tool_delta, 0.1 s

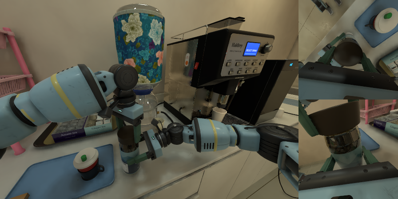R -79 346 291, -94 22 -27, -28 0 96, 75. L -76 255 293, 0 100 0, -81 0 58, 76. Base. Head -17 22. Camera 434, 0 38 93, 100 0 0

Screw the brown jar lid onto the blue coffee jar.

R500499500501500500490 L500500501500500500514 B500500500
